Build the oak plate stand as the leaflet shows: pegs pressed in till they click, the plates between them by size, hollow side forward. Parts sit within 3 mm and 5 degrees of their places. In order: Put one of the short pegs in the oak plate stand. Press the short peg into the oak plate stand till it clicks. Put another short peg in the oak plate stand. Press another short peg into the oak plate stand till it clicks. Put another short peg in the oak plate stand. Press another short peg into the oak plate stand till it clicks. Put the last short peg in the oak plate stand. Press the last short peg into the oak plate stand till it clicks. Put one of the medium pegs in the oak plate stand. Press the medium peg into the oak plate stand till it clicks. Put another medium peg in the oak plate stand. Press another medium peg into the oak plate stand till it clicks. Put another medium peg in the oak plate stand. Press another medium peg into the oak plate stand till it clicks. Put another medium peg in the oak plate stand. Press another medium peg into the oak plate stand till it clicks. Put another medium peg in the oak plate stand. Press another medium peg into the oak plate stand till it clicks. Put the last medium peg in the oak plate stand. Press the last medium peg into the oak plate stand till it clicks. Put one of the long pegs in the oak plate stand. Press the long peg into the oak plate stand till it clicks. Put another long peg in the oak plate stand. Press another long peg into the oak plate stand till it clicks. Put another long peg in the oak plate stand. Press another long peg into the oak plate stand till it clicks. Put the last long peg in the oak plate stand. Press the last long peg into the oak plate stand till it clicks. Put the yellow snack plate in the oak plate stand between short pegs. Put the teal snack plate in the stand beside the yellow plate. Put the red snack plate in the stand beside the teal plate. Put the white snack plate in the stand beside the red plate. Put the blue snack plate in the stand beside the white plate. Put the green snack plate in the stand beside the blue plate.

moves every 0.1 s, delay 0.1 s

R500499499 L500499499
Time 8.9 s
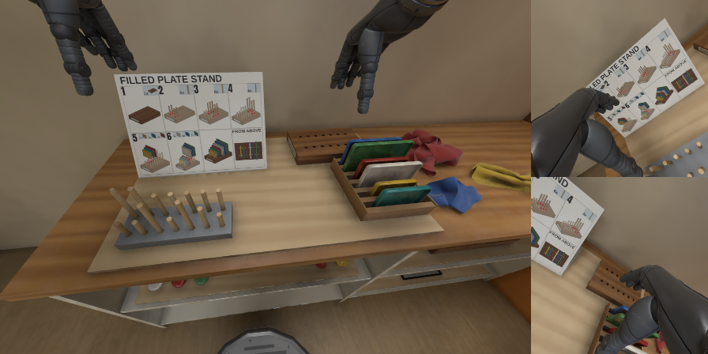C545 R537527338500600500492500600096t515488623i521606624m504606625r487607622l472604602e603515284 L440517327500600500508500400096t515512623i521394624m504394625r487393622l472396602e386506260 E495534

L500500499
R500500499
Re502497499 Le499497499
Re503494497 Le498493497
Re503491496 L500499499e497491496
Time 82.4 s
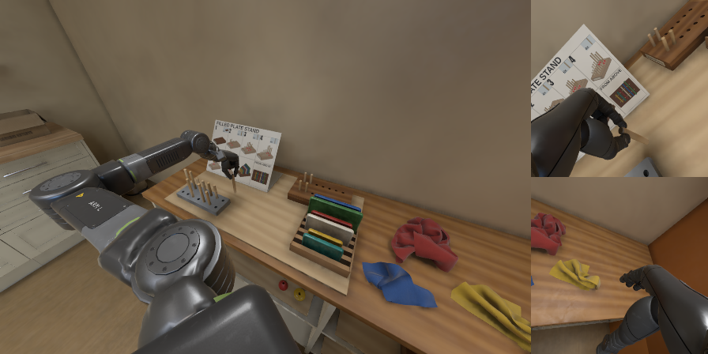C537 R630571252500600500586500550096t515488623i521606624m504606625r487607622l472604602e606534160 L468604403504600504433506426000t515466624i518444626m507457565r490459557l479459552e403557321 E560536

L562490502500510500500m500499498r499499499l500499499
L562490503500510500500
L561489503500510500500
L562489503500511499500m500499499r500498499
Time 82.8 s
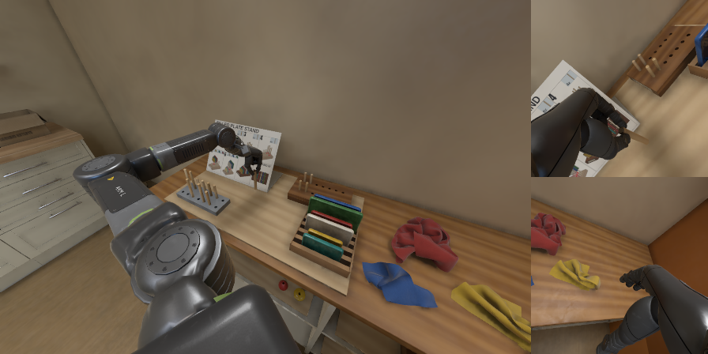C537 R630571252500600500586500550096t515488623i521606624m504606625r487607622l472604602e606534160 L491600404504600503424505436001t515466624i518444626m507456563r490459557l478459552e413556335 E560536

L562489502501511499500
L561490502501510500500
L561489502501510500500
L560489502500510500500t503486495l500500499
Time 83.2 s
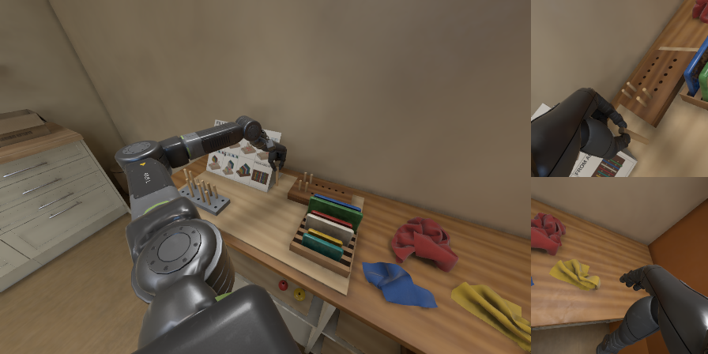C537 R630571252500600500586500550096t515488623i521606624m504606625r487607622l472604602e606534160 L514596405505600503415506447001t515466624i518444626m507455562r490457556l478458551e427554348 E560536

L561489502500510500500
L561490502500510500500
L559493502501510499500e550494521
L558499502500510499500e550493518
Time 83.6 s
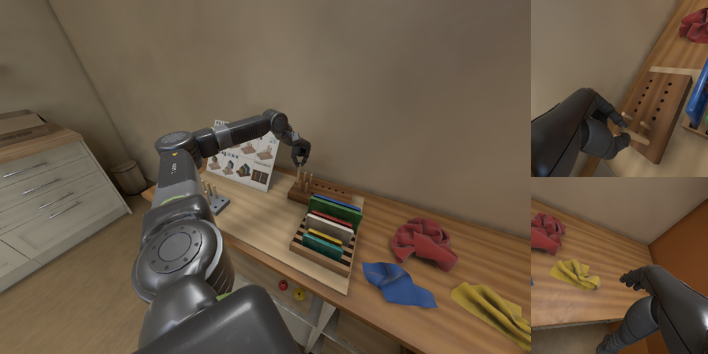C537 R630571252500600500586500550096t515488623i521606624m504606625r487607622l472604602e605534160 L538593406505600502409506459001t516465624i518444626m507455562r490457556l478458551e446552357 E560536

L546513502501508500500
L528534501
L509544499t503487496
L500540499
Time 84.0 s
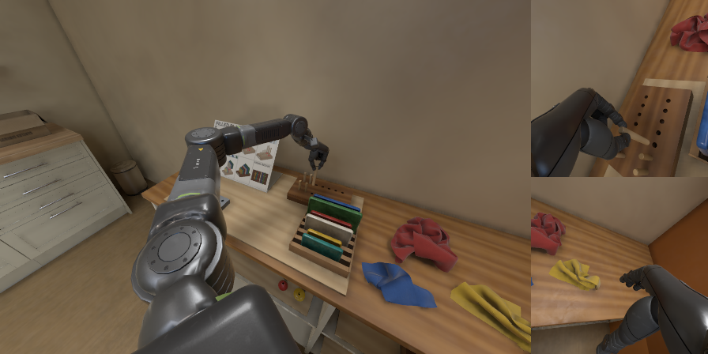C537 R630572252500600500586500550096t515488623i521606624m504606625r487607622l472604602e605534160 L550604407505600502406505466001t516466624i518444626m507455562r490457556l478458551e457553360 E560536

L498524498500500499500
L499510498
hold
hold
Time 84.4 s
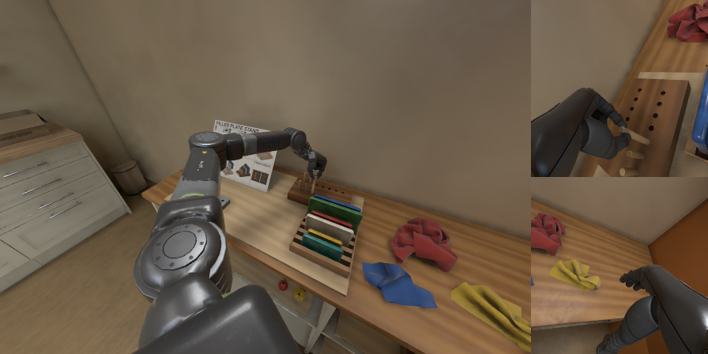C537 R630571252500600500586500550096t515488623i521606624m504606625r487607622l472604602e605534160 L550611406505600502406506466001t517466624i518444626m507455562r490457556l478458551e458555360 E560536

hold
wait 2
L498498499
L498498498
hold
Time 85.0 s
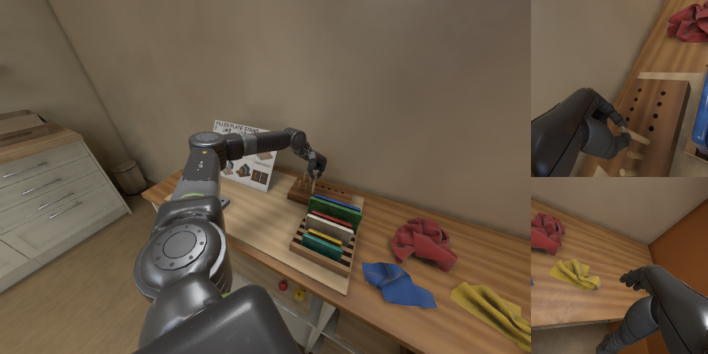C537 R630572252500600500586500550096t515488623i521606624m504606625r487607622l472604602e605534160 L550611407505600502406506466001t517466624i518444626m507455562r490457556l478458551e457555360 E560536

hold
hold
L500499499502500499500
L500499500504500497500
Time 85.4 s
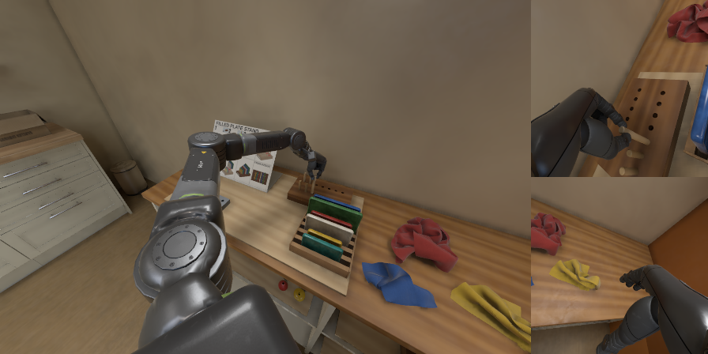C537 R630572252500600500586500550096t515488623i521606624m504606625r487607622l472604602e605534160 L550611406506600503406506466001t517466624i518444626m507455562r490457556l478458551e457555360 E560536

L500500500
L499500499
L500501499
L500502499
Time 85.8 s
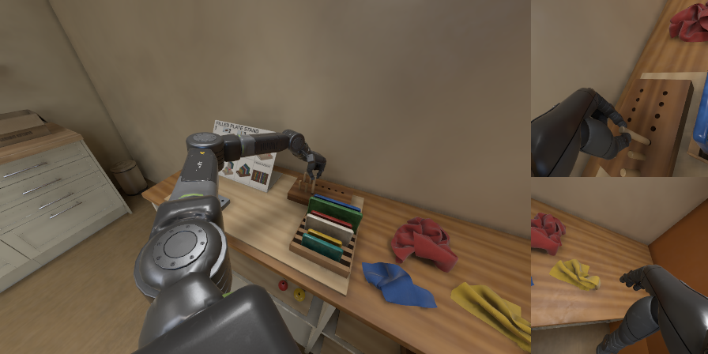C537 R630572252500600500586500550096t515488623i521606624m504606625r487607622l472604602e605534160 L550611407508600505406509466001t517466624i518444626m507455562r490457556l478458551e456555360 E560536

L500504499
L500504498
L499503498
hold
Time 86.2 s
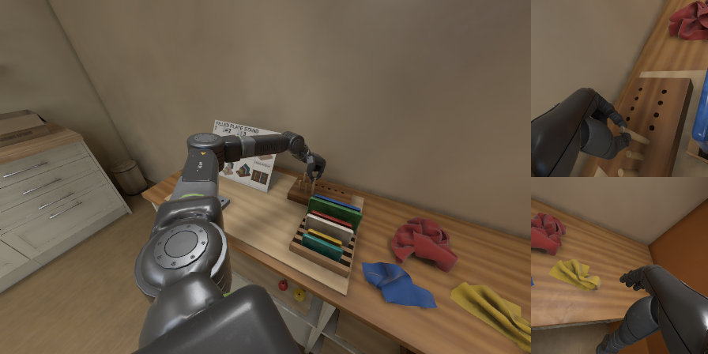C537 R630572252500600500586500550096t515488623i521606624m504606625r487607622l472604602e605534160 L550613407508600505406509466001t517466624i518444626m507455562r490457556l478458551e456556360 E560536

hold
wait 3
L500500499
L500501499t502490497i501511496
Lt501497499i500504499
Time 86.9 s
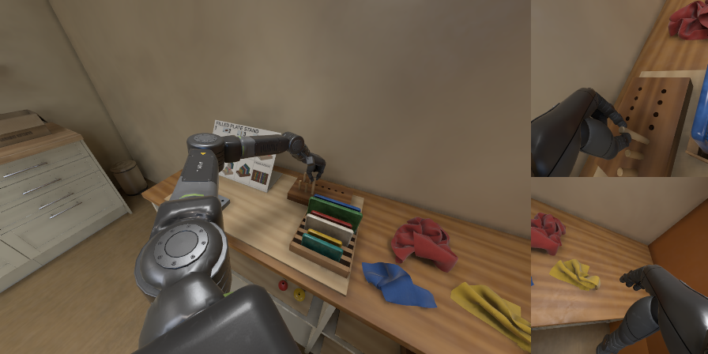C537 R630572252500600500586500550096t515488623i521606624m504606625r487607622l472604602e605534160 L550614407508600505406510466002t517466624i518444626m507455562r490457556l478458551e456556360 E560536

Lt500501500i500499500
Lt500501500i500499500
Lt500502500i500498500
Lt500502500i500498500
Lt500505500i499494499m500501502r500501501l500501501
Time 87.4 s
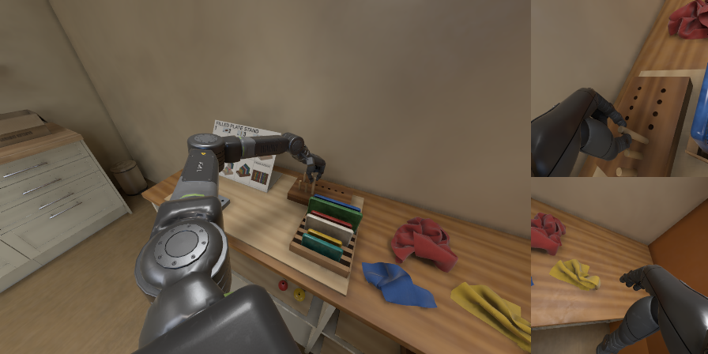C537 R630572252500600500586500550096t515488623i521606624m504606625r487607622l472604602e605534160 L550614407508600505406509466005t517468624i518442626m507455562r490457556l478458551e456556360 E560536

L500498498t499504500i498494499m500501506r500501502
Lt499502500m500500507r500502506l500501504
Lt498499500i498498500m500500506r500501504l501501504
L500497499t499499500m500499504r500501507l501501506
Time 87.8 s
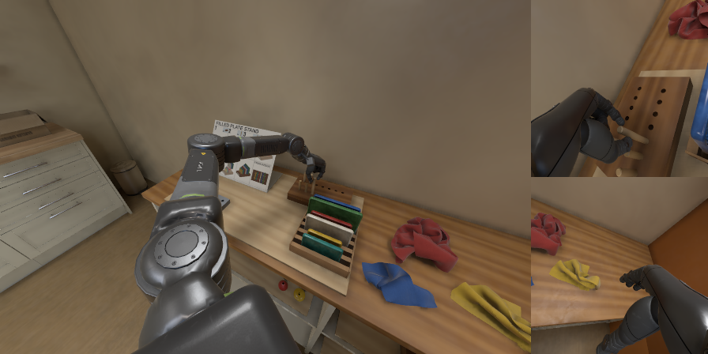C537 R630572252500600500586500550096t515488623i521606624m504606625r487607622l472604602e605534160 L550614407508600505406509466011t516472624i516436625m507456568r490459560l478460553e456556360 E560536

L500488499m500500502
L500479499m500500502r500501503l501501504
L501478499499500502500r500500502l500500502
L503485499497500505500m500500502
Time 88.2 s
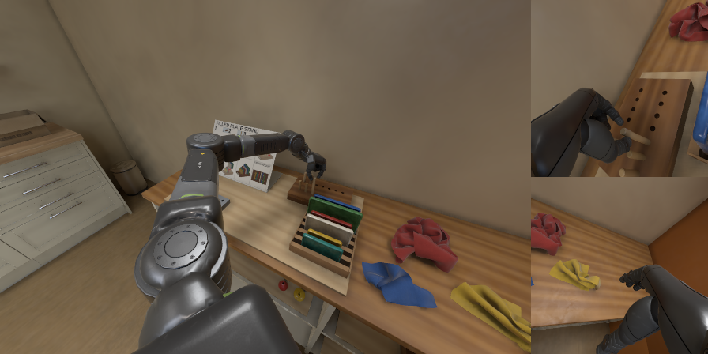C537 R630572252500600500586500550096t515488623i521606624m504606625r487607622l472604602e605534160 L550610407508600505406509466011t515471624i515435625m507456572r490460565l479461559e456555360 E560536

L509491501496500506500
L514496502496500506500
L512501502m499501501l501500500
L506505500499500502500
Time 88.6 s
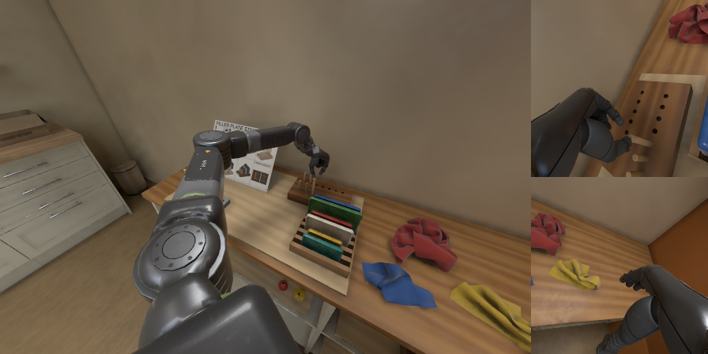C537 R630572252500600500586500550096t515488623i521606624m504606625r487607622l472604602e605534160 L554607408500600500406500466010t515471624i515435625m506456573r490459566l478461560e464554361 E560536

L500509500
L498511499
L497514500e499501499
L496518500
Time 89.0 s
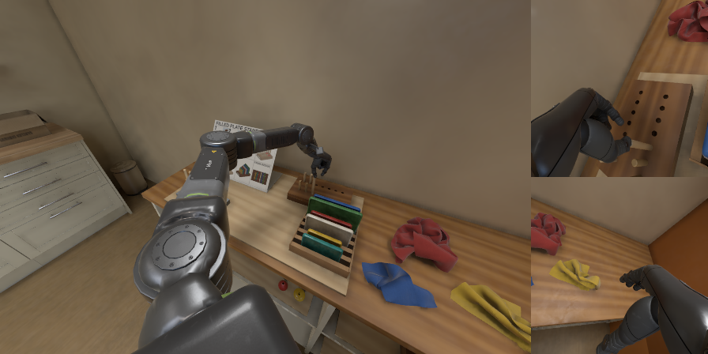C537 R630572252500600500586500550096t515488623i521606624m504606625r487607622l472604602e605534160 L554610408500600500406500466009t515470624i515436625m506457574r490459566l479461560e465555361 E560536

L497515501
L496516500t499502501
Lt499504502
Lt498505502
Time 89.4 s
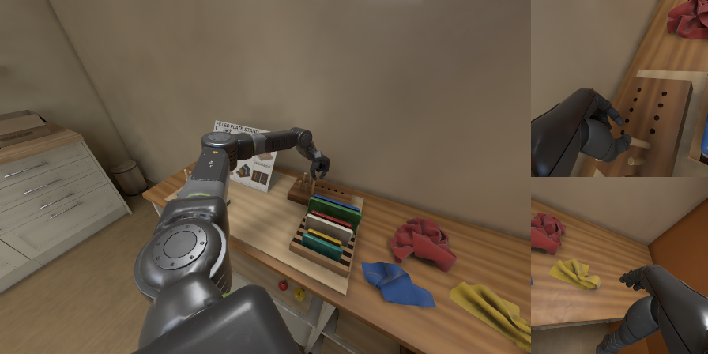C537 R630572252500600500586500550096t515488623i521606624m504606625r487607622l472604602e606534161 L554613409500600500406500466006t516467623i515436625m506457574r490459566l479461560e465555362 E560536

Lt498507503
Lt498508503
Lt498509503
L497507500t498509502
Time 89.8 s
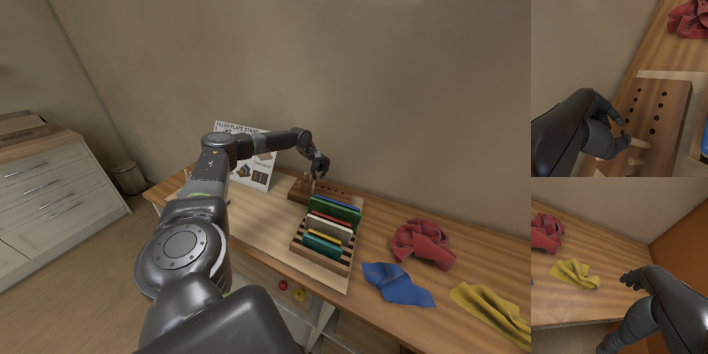C537 R630572252500600500586500550096t515488623i521606624m504606625r487607622l472604602e606534161 L554612409500600500406500465007t516468624i515436625m506457574r490459566l479461560e465555362 E560536

L495498500t498509501
L484491500t498508501
L466484500501499499500
L450482498t500498499
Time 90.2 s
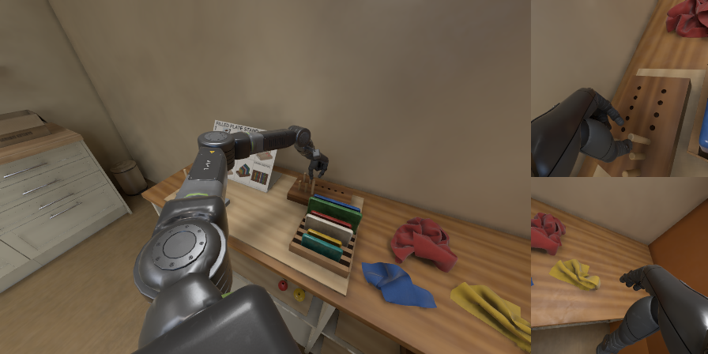C537 R630572252500600500586500550096t515488623i521606624m504606625r487607622l472604602e605534160 L548610408499600500406499465015t514476626i515436625m506457574r490459566l479461560e459554360 E560536

L441486496501499498500t501495499
L439491496500499499500
L439495497500499499500
L440495497
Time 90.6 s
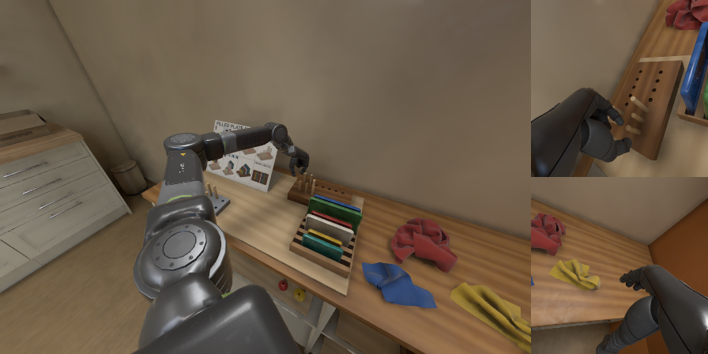C537 R630572252500600500586500550096t515488623i521606624m504606625r487607622l472604602e606534160 L526606408501600501407502464011t515472625i515436625m506457574r490459566l479461560e440554355 E560536

L441495497500499500500e457500478
L440495497500498500500e460502476
L440495497500498499500e462504475
L439495497e465504473
